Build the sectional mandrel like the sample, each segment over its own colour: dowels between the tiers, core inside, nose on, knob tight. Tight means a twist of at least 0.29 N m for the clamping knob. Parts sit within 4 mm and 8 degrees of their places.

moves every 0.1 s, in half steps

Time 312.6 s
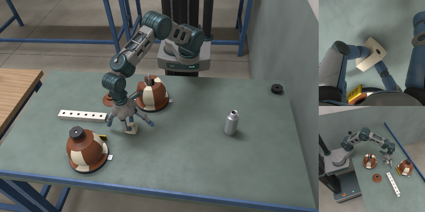C548 R448723422503600499489499401024t500479656i602500654m500521656r398500654e487630473

R521492500505500547500
R522492499507500546500i496500502r504500502
R524494498506500545500
R522496499506500540500
R521498500
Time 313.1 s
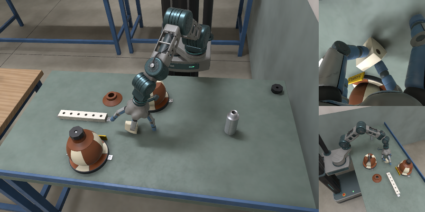C548 R453722422467594503490499401024t500479656i597500656m500521656r403500656e508627472

R518502499503500505500
R515504499
R517504498501500497500
R519502497500500496500
R515504499499500494500
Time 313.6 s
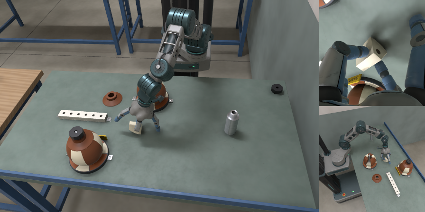C548 R457723422469595503489500401024t500479656i597500656m500521656r403500656e511627472

R513506500499500494500
R515506499500500491500
R515508499499500489500
R511510499499500489500
R510512501500500487500
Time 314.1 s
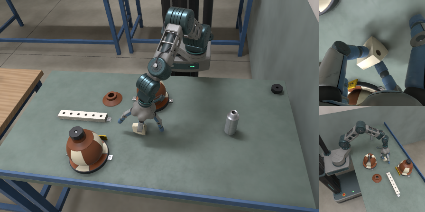C548 R461724421477597502489500401023t500479656i597500656m500521656r403500656e510626473

R511516499500500487500
R511520499499500485500
R512524501499500482500
R511530499499500482500
R512534501499498482500
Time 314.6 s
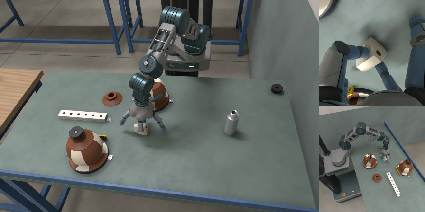C548 R462724421489599500488499401023t500480655i597500656m500522656r403500656e505626473

R512534501500498487500
R512534501
R513534500
hold
R500502496500500500500
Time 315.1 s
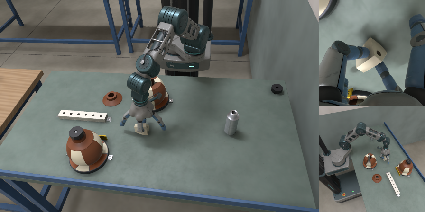C548 R463724421492600499488498401024t500480655i597500656m500523656r403500656e503626474

hold
hold
R498504501
R496506502t500508496
hold
